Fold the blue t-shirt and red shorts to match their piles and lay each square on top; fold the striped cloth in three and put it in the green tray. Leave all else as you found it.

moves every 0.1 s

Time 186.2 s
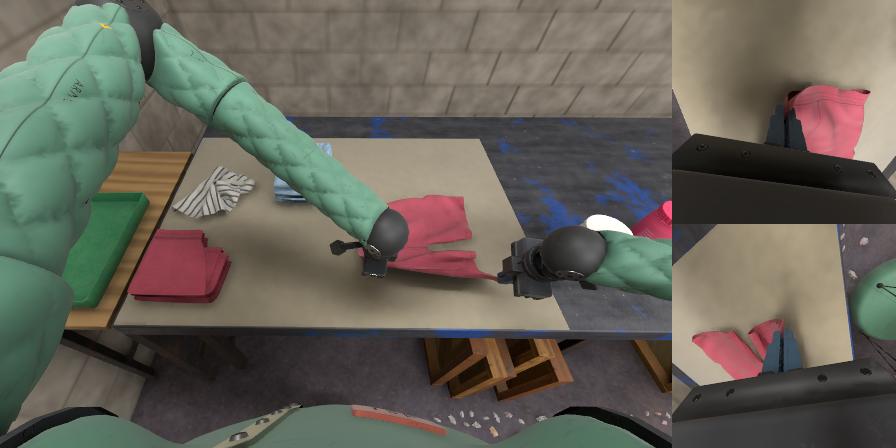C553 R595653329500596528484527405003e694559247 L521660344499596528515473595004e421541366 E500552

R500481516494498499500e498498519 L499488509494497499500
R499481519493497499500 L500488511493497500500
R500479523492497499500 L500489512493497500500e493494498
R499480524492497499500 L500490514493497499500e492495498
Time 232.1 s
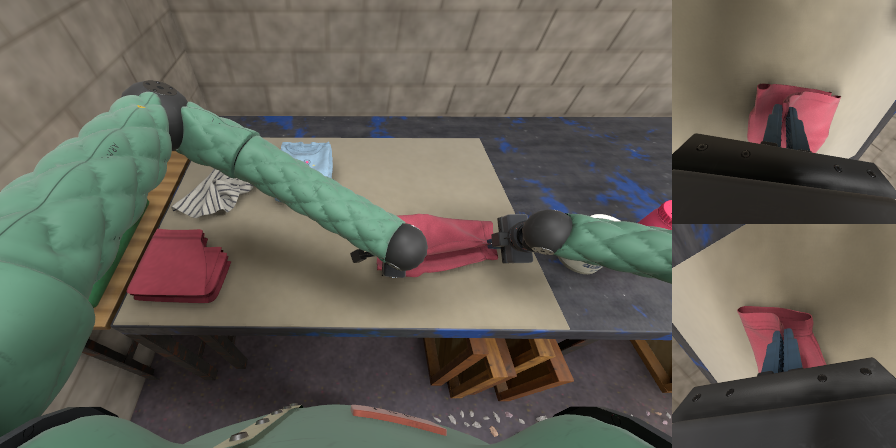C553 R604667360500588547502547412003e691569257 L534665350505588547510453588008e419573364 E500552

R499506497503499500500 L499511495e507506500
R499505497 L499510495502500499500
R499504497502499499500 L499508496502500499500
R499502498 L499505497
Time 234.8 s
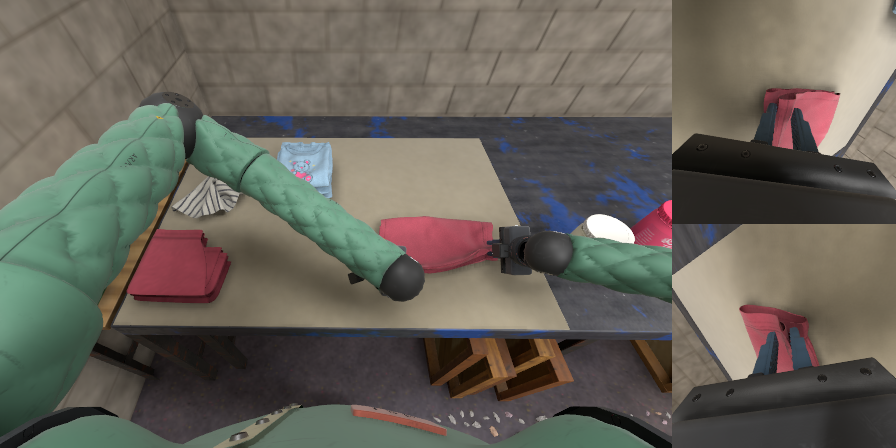C553 R604668358499581559502559419018e692569253 L533668345506581558509441580022e424578364 E500552

R499484488 L498484487e504492502
R499483487 L498484487
R499484488500501500500 L498484489500501500500
R499485490499502500503 L499485492499502501503
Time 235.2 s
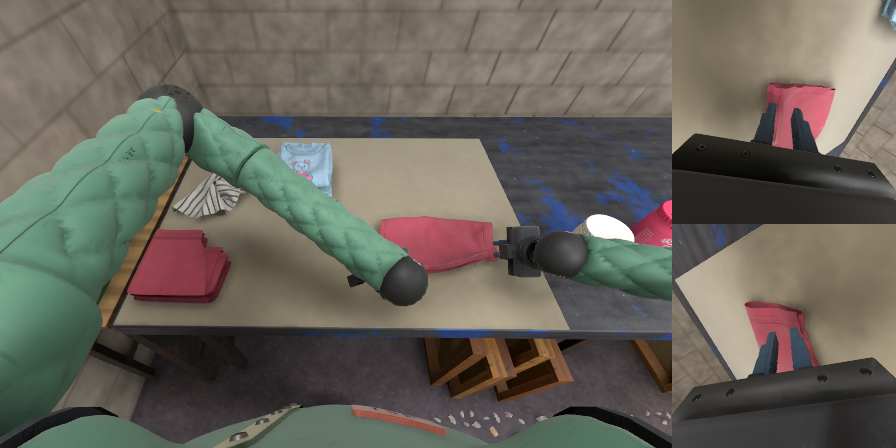C553 R604662353499581559501559419018e693565249 L532662340507581558510441580022e425575365 E500552

R498487492497505502500 L499486497497504502500
R497488494494509504506 L500488501494507504505
R495488495493511504500 L501488504493510505500
R494487495493512504500 L502487507492511506500
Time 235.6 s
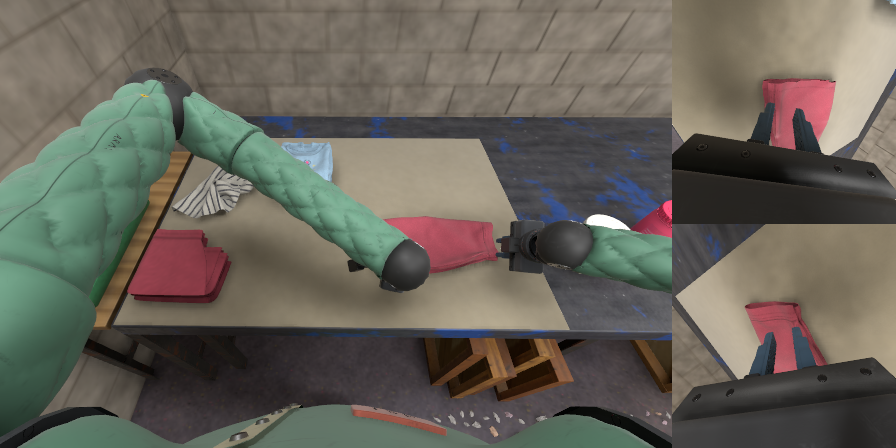C553 R603657351502585552489552415024e693563249 L533657341508586551522449583027e423569365 E500552

R493488495492513505500 L502487510492511505500
R491489495492514506506 L503488511492512506505
R488489496491514506500 L504489514491513506500e498474501
R487489496491514506503 L506489516491513507500
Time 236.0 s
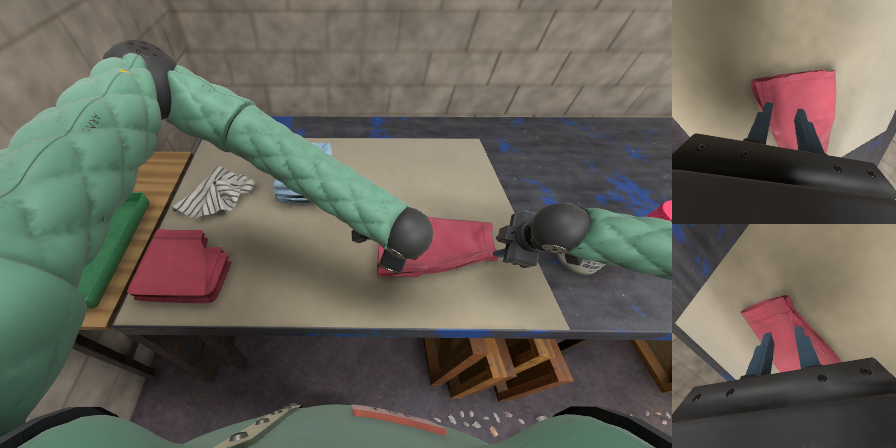C553 R600653350504591541468540414033e692565253 L535653347508592539540462583032e421559366 E500552

R486490496491515506500 L507489518491513506500
R485492496491515506503 L508490519491513506505
R484493497491515506500 L508492520490513507500
R483494497490515506504e494507524 L508493520490514507503
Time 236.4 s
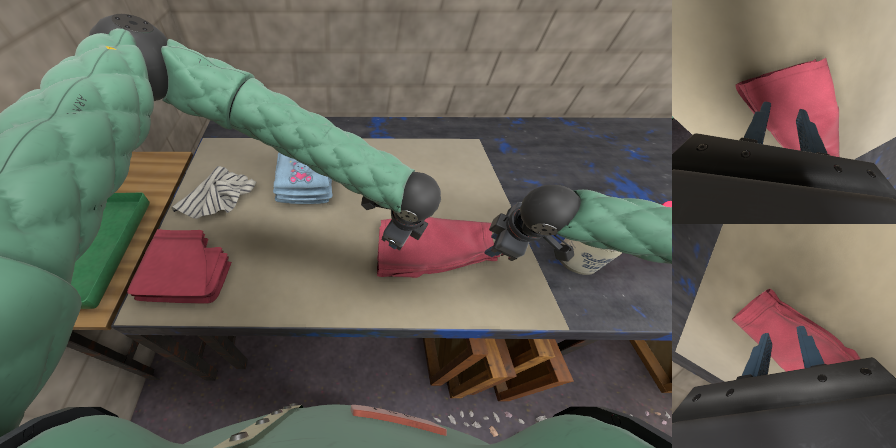C553 R594651349503596528447525419040e691568259 L538650355504597525559478578040e421550366 E500552

R483495497490516506500 L509494519490514506500
R483496498491516505500 L509496519491514506500
R482498497493517504500 L510498518493515505500
R482500497495517503503 L510500517496516503503
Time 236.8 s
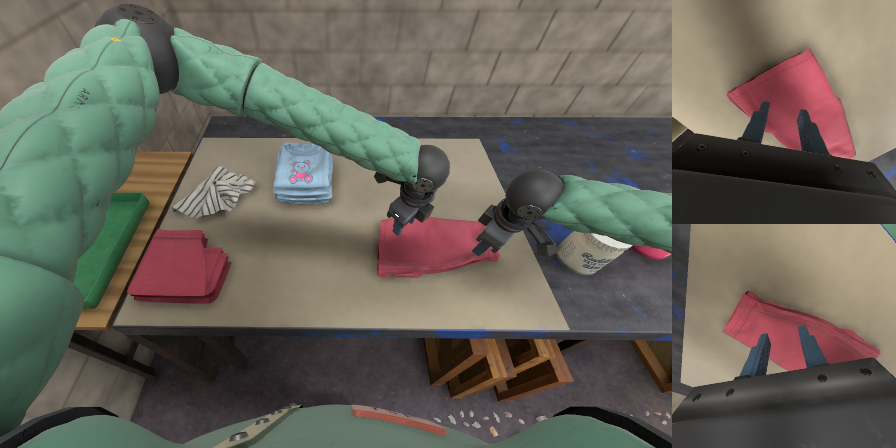C553 R587650348501599516428512432043e688571268 L543649363500599513575492565043e425547366 E500552

R481501496496517502500 L511501516497517501500
R479502497496517502500 L512502516497516501500
R478503497496517501500 L513504516497515501500e516507501
R479505498497516501503e489515523 L514505515498515501503e517508501
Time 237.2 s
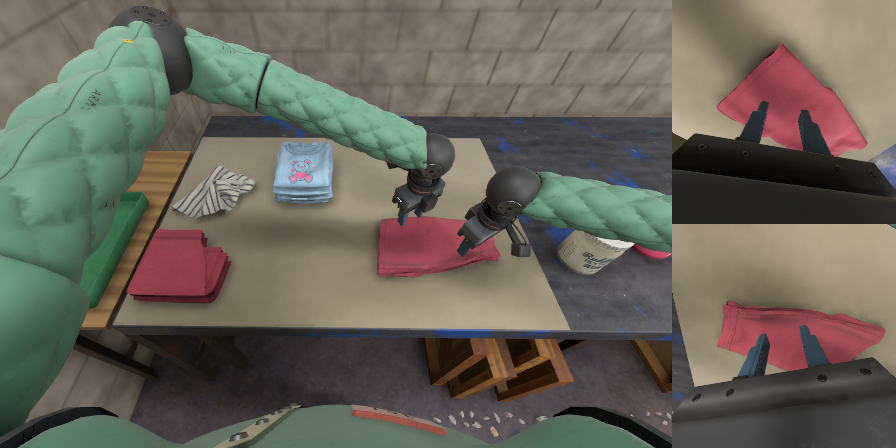C553 R579650347502599510413507451046e685575276 L548649370501600508588496547046e429547367 E500552

R478506498497516501500e489513523 L515506515498515500500e518511501
R479504498497515501500 L515505515498514500500
R477508497497514502500 L514509513498513501500
R479507498497514501500 L514508513498513501500
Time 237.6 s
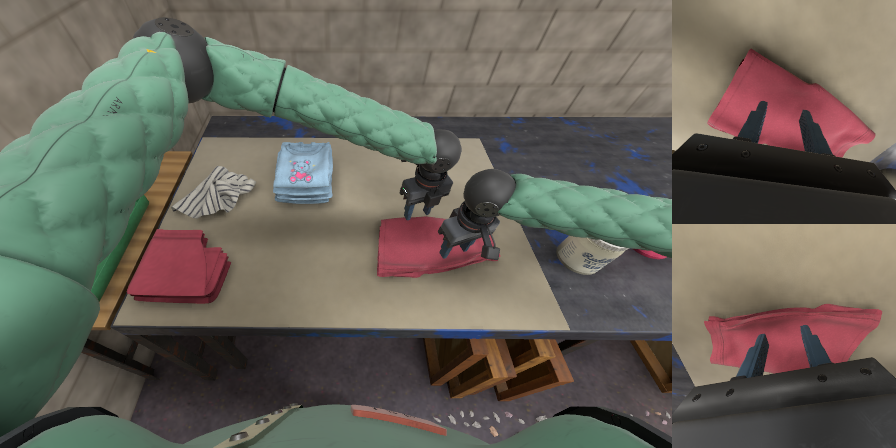C553 R570654346502600505405503470046e680582284 L554654376501600504596498528046e436552367 E500552

R481506498497513501500 L513507512498512500500
R481506498498511501503 L512507512498511500503
R483506499498510501500 L511507510499509500500
R484506499498509501500 L510506509499508501504
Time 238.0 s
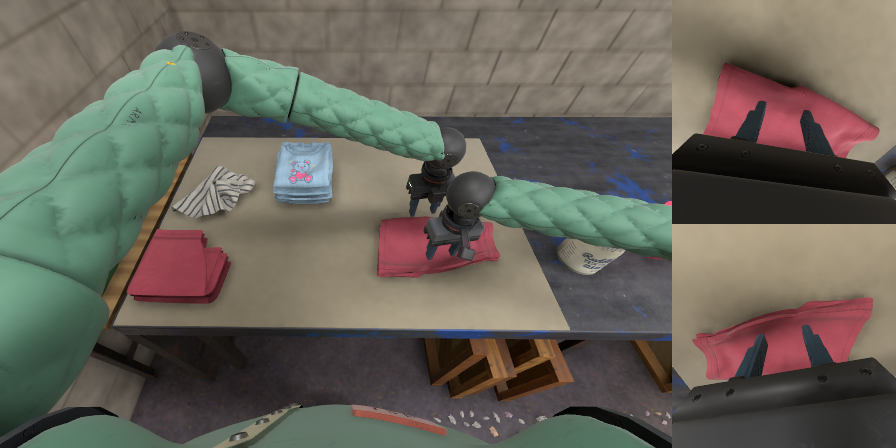C553 R564658346501600501401501486049e676588290 L560658381501600501599499514050e441556367 E500552

R486505499499508501500 L509505508499507500500
R488505498499507501500 L508504506499506500500
R492503498499504500500 L503503503500504500500
hold
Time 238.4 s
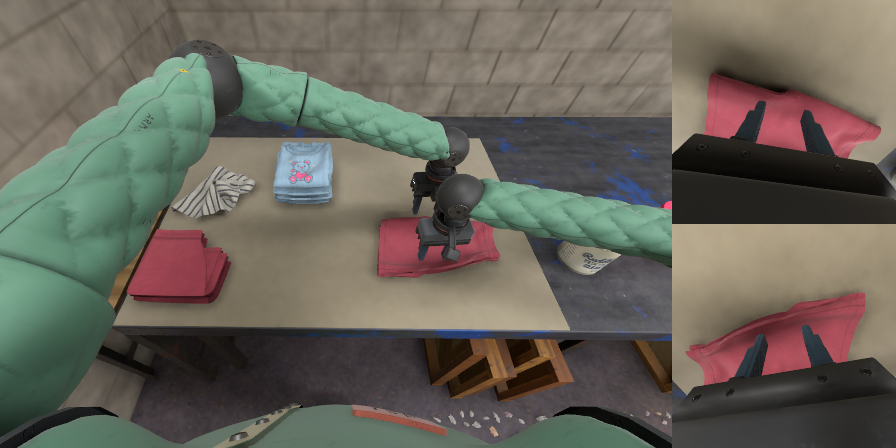C553 R560660346500600500400500494049e673591293 L562660383500600500600500506050e445559366 E500552

hold
L499498499
L500499499
R500502499 L500502499e506505499
R500507499 L500507499e508507499
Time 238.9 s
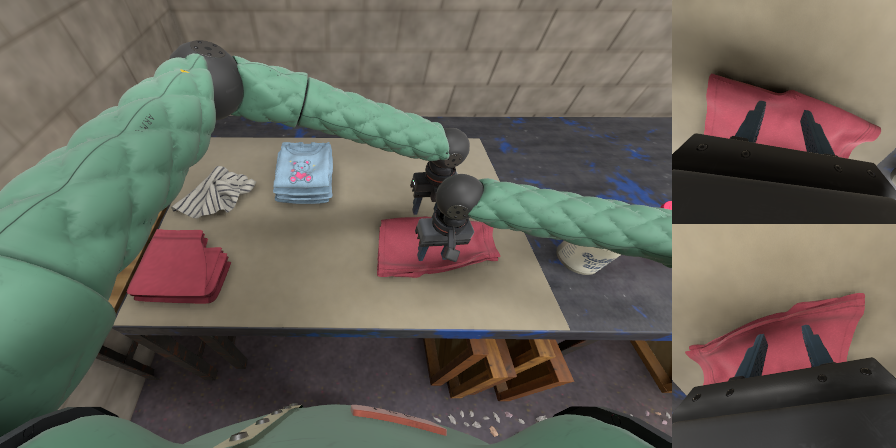C553 R560660346500600500400500494049e673592293 L563660383500600500600500506050e445559366 E500552

R500511500 L500511499
R500514500500500500497 L500514498500500500497
R501515500 L500515498
R501518499 L500517497500500500497
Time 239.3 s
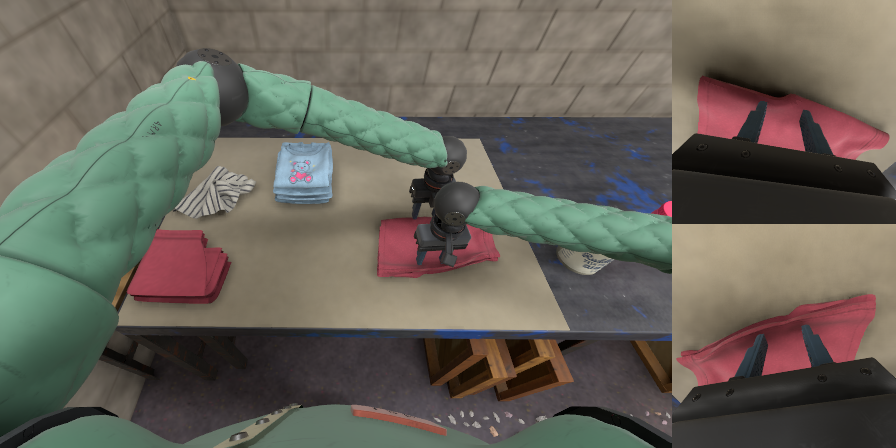C553 R560666346500600500400500494046e672594293 L563666383500600500600500506047e447562366 E500552

R500517500 L500517497
R500515500e498504502 L500515498
R500512500501500500497 L500512499e508511498
R500510499501500500496 L500510499
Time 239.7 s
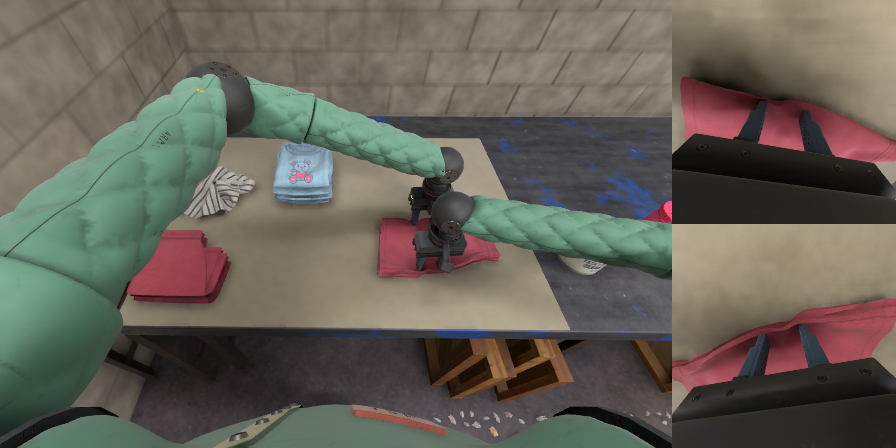C553 R561673346500600500400500494043e672595293 L563673383500600500600500506046e449566365 E500552

L499505499
R500502499500500500503 L499503498
hold
hold
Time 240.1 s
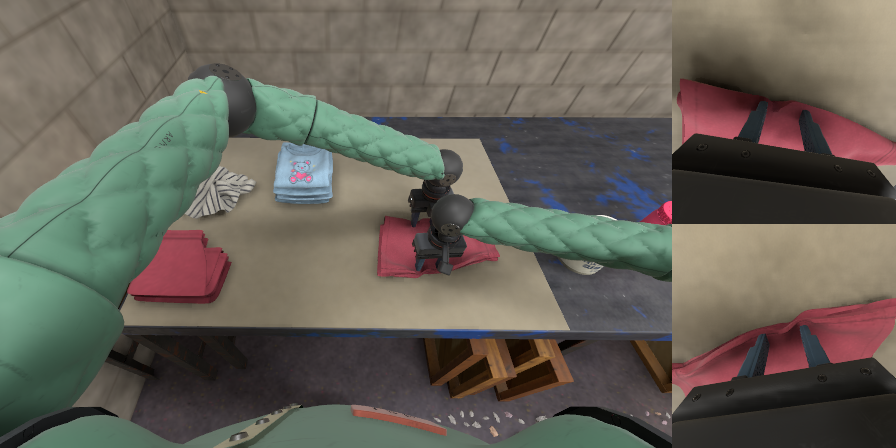C553 R561674347500600500400500494045e672596292 L564674383500600500600500506045e449567366 E500552

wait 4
R499501498500500499494 L499502498500500500493
hold
hold
R500501499 L498501499
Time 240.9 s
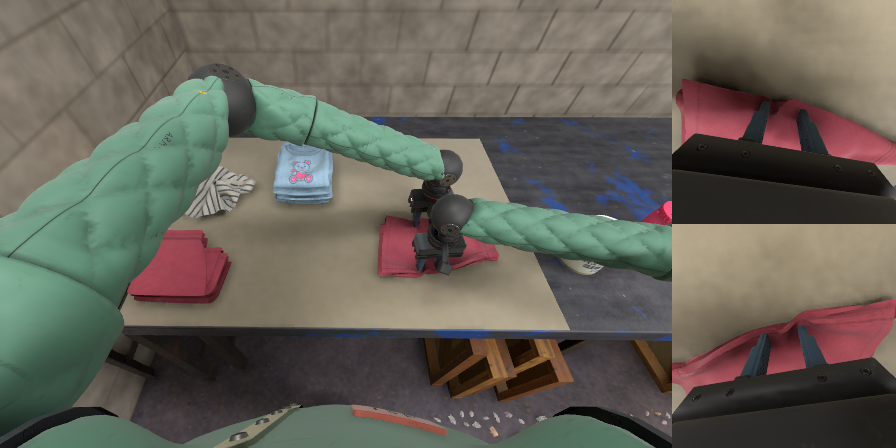C553 R561674346500600501400500494039e672596293 L564674383501600500600499506039e449567366 E500552

R500501499499500500496 L498501499500500500496
hold
hold
hold
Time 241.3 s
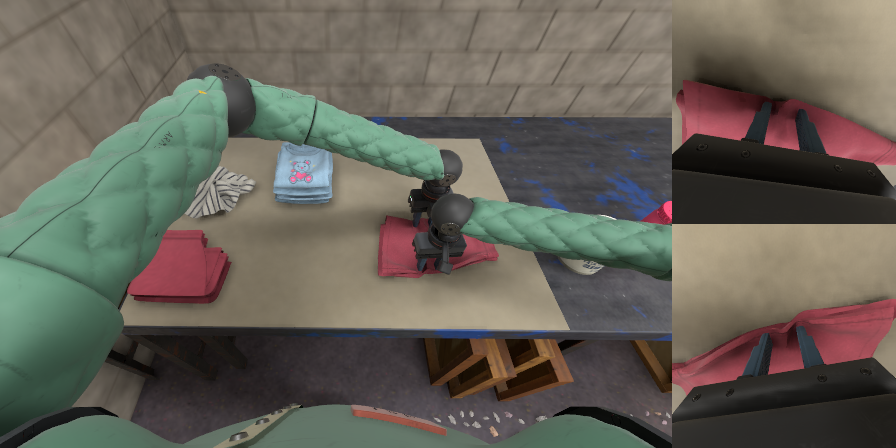C553 R561674347500600500400500494036e672596293 L564674383501600500600499506035e449567366 E500552

R499501498500500500494 L499501498500500501495
hold
hold
L498501499
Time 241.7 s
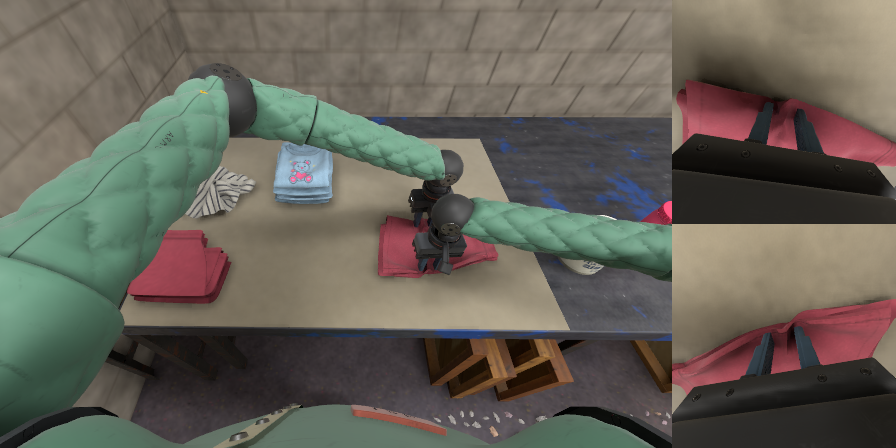C553 R561674346500600500400500494030e672596293 L564674383500600501600500506031e449567365 E500552

R500501499500500499495 L498501499499500500495
hold
L499501499500500500500
hold
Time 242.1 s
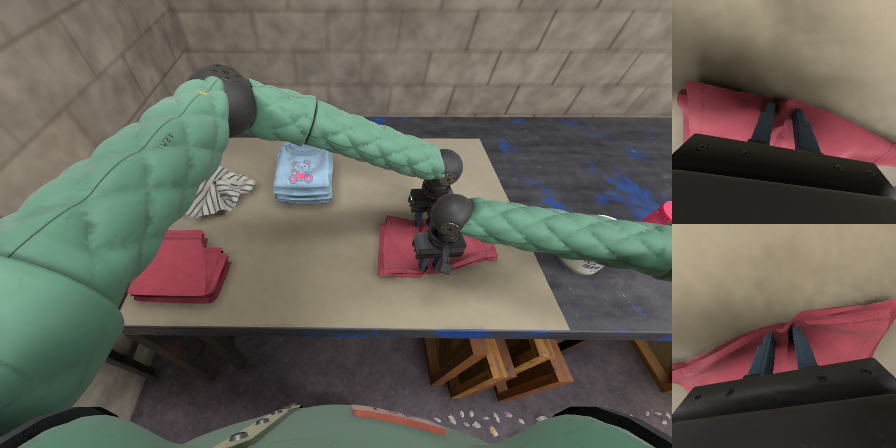C553 R561674347500600500400500494026e672596293 L564674383500600500600500506026e449567366 E500552

R499501499500500500495 L499501499500500500494
hold
hold
hold
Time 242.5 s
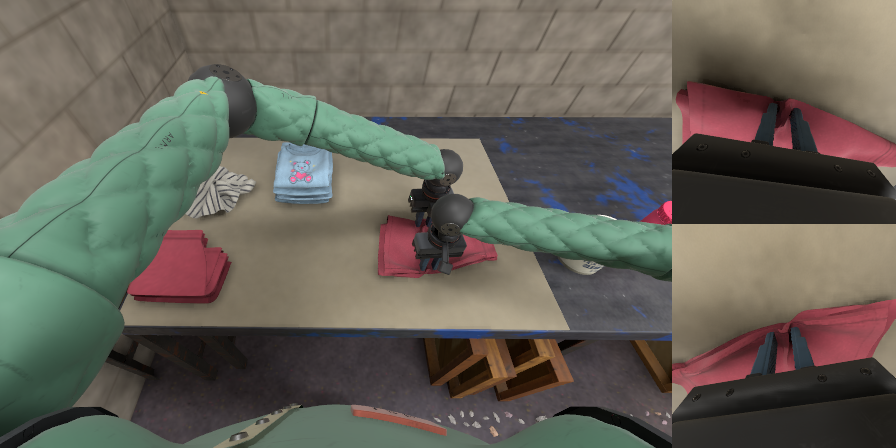C553 R561674347500600500400500494021e672596293 L564674383500600500600500506021e449567366 E500552

R499501498500500500495 L498501499500500500496
hold
hold
hold
R500501499500500499495 L498501499500500500494
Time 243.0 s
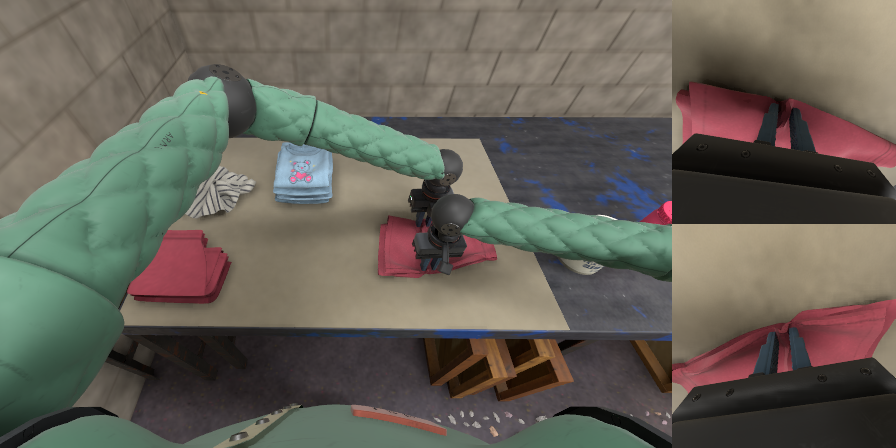C553 R561674347500600500400500494017e672596293 L564674383500600500600500506018e449567366 E500552

hold
R499501498
hold
R499501498500500500494 L499501499500500500494
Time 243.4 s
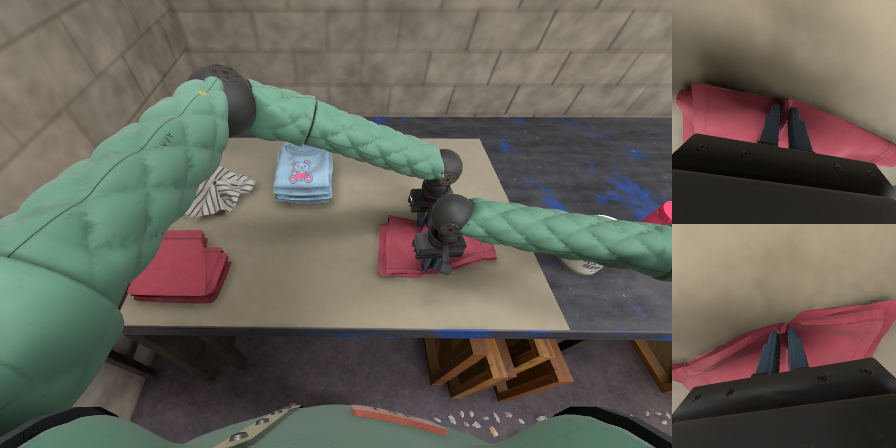C553 R561674347501600501400501494009e672596293 L564674383500600500600500506009e449567366 E500552

R499501499499500500494 L499501499500500500494
R499501499499500500495
R499501499500500500495
hold
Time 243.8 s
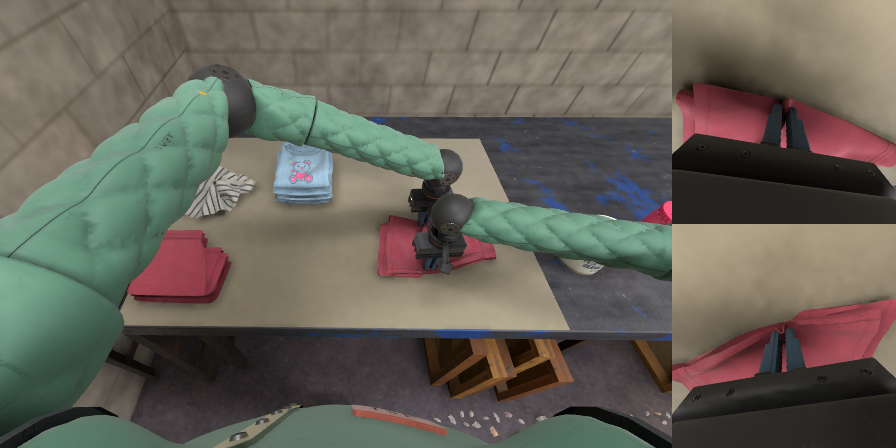C553 R561674347500600500400500494008e672596293 L564674383500600500600500506009e449567366 E500552

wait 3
R499501498500500500515 L498502499500500500507
R499501498500500500508
hold
R499501499
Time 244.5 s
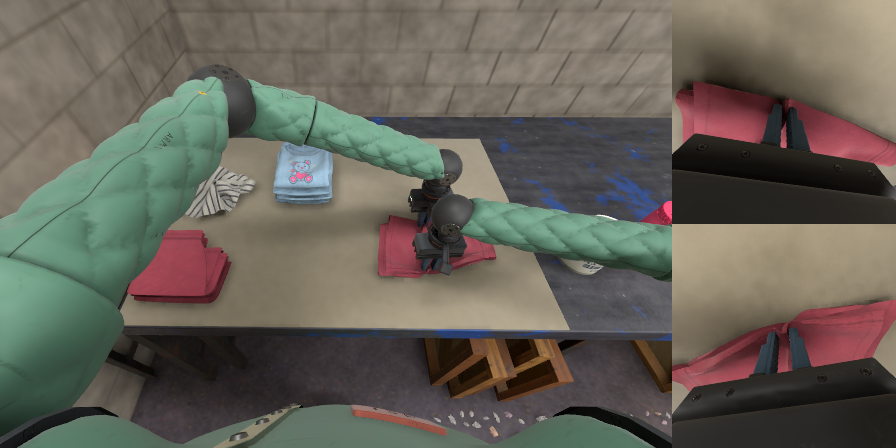C553 R561674347500600501400500494016e672596293 L564674383500600500600500506009e449567366 E500552

hold
L499501499
R499501499500500500510 L499501499500500500511
hold
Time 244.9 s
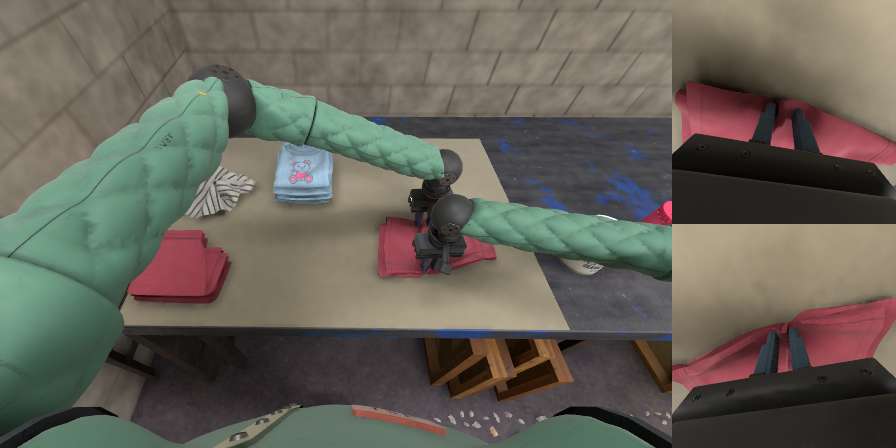C553 R561674347500600500400500494016e672596293 L564674383500600500600500506026e449568366 E500552

hold
hold
hold
hold
R499501498499500500510 L499501499500500500510
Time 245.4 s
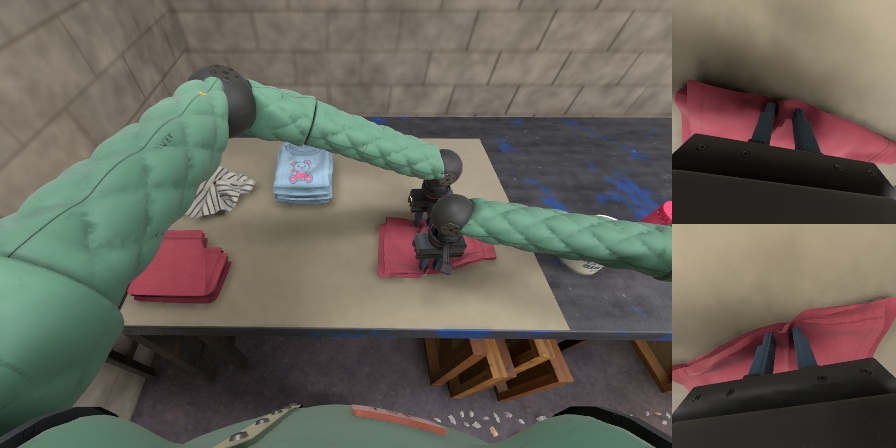C553 R561674347500600500400500494026e672596292 L564674383500600500600500506026e449568366 E500552

hold
hold
hold
R499501499500500499512 L499501499501500500512
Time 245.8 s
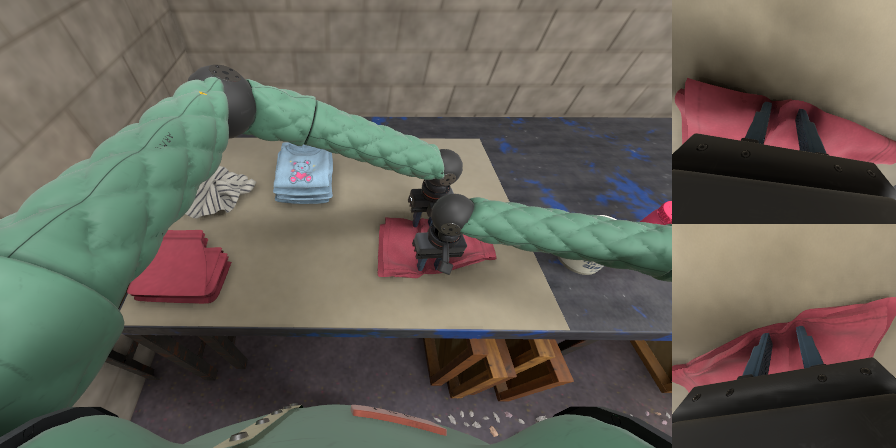C553 R561674347500600500400500494035e672596292 L564674383500600500600500506035e449568365 E500552

hold
L499501499500500500500
hold
hold
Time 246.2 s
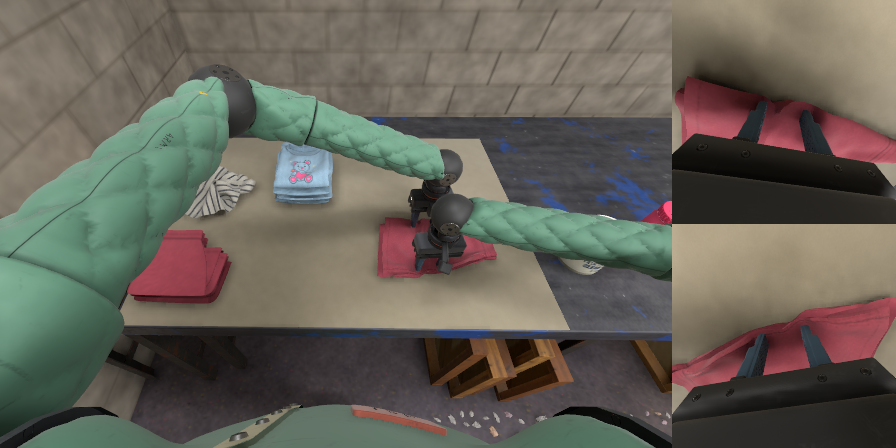C553 R561674347501600500400501494046e672596293 L564674383500600500600500506047e449568366 E500552

hold
R499498499 L499498498
R499492499 L499492498
R500486499 L499486499
R500481499 L500481499
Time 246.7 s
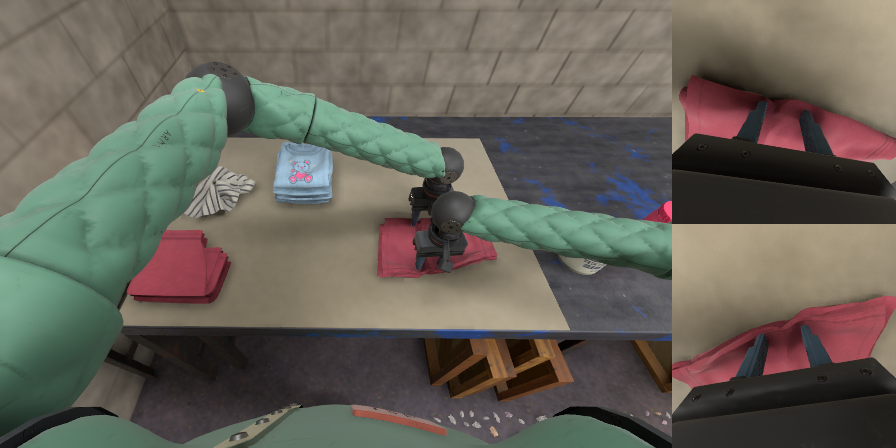C553 R561671346501600500400501494047e672595292 L564672383500600500600500506047e448566365 E500552

R501479498 L501479499e505491501
R501479498 L502479499
R503481498e503490500 L504480499
R504483500 L505483499
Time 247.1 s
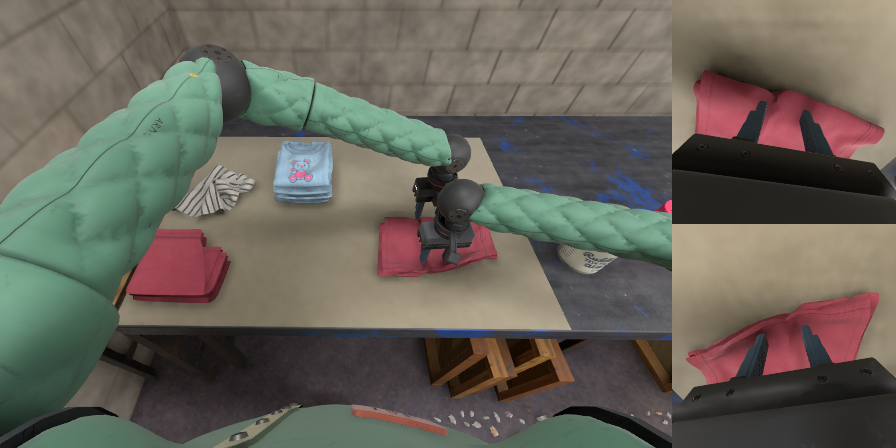C553 R562663346501600500400501494047e673591292 L565663383500600500600500506047e448560366 E500552

R509487501500501500500 L509486499
R515489501500502500500 L515488498500501500500
R522489502500503500500 L522488498
R528489503 L528489497500502500500
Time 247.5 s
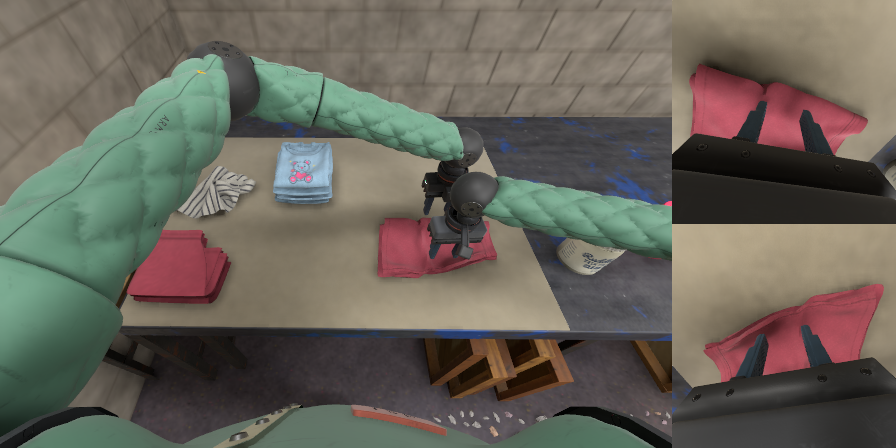C553 R568659347500600500400500497047e677587288 L571659382500600500600500505047e454559365 E500552

R533491504500502500500 L532492497
R534493505500503500500 L534493496e537505493
R534495505500503500500 L533494497501501500500
R532496505500502500500 L531495498501502500500
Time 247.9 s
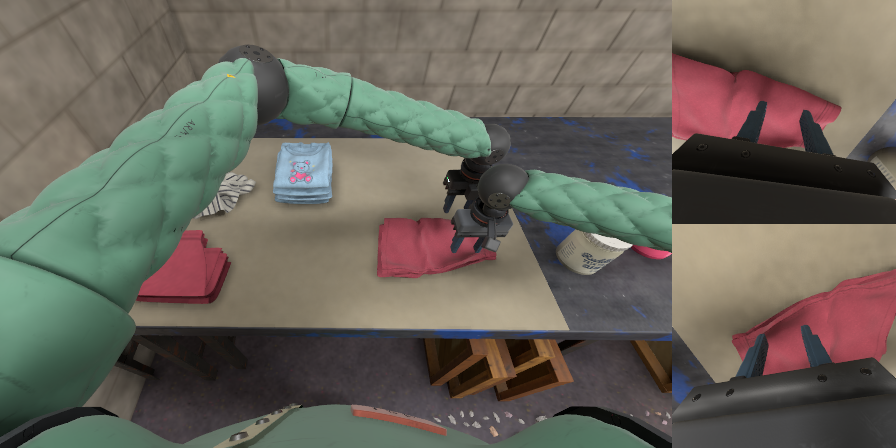C553 R582657349500600500400500500047e683580278 L584657382500600500600500504047e466560364 E500552

R530498503500502501500 L529498498500502501500
R528499503501503502500 L527499498500502502500
R526500503501503503500 L526501497501502503500
R524501503500502503500 L524502497501501503500e537508486
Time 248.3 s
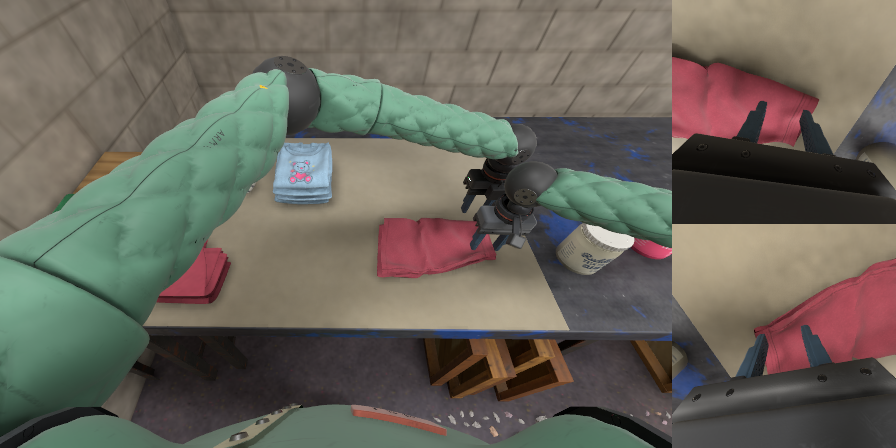C553 R594657351497600500400497504047e687575269 L596657381497600500600503501047e479563360 E500552

R522502502500502502500 L522502498501501502500e535507486
R520503502500502502500 L520502499500501502500
R518503502501502502500 L518502499500502502500
R517503502501501502500 L516503498
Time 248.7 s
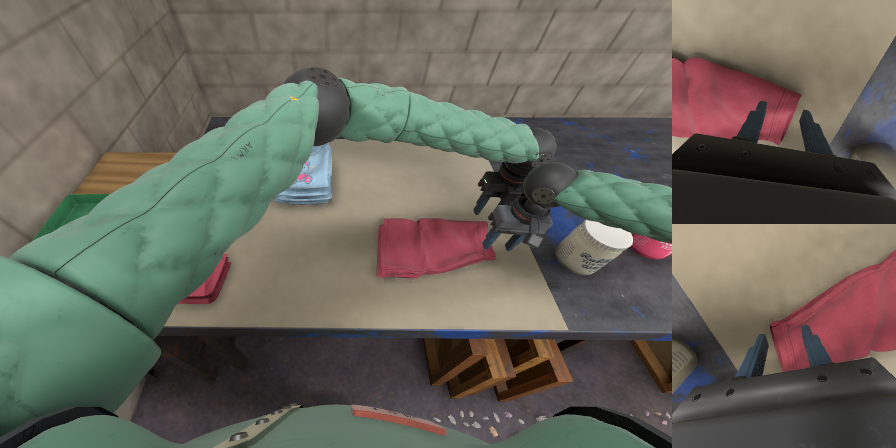C553 R602659353494600500400494506047e689571263 L605659381493600500600507499047e490565356 E500552

R514503501500501501500 L514503498501501501500
R512502500500501501500 L512503498501501501500
R508501500500501501500 L508501499e521516490
L503499499
